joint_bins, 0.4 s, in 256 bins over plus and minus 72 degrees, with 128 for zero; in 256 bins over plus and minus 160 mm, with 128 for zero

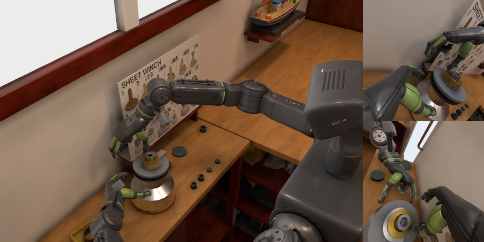R joints 87 11 -74 64 83 -66 -6, 594 47 176, 0 -2 -100, 54 84 -2, 70, tips 8 3 123, 24 88 126, 6 88 125, -10 40 66, -21 39 60. L joints 55 51 -68 93 116 -24 23, 545 93 107, -11 -90 -42, -99 12 2, 88, tips 15 4 124, 24 -98 125, 6 -99 125, -10 -40 66, -22 -39 59. Torso joints 370. Base. Camera -53 669 979, 47 -64 -61, -81 -59 0

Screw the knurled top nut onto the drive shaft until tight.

127 144 125 162 124 128 148 182 133 134 129 128 128 128 128 128 128 128 128 128 128 128 128 127 128 128 128 129 128 127 234 128 128 128 128 128 128 128 128 128 128 128 128 128 128 128 129 128 128 128
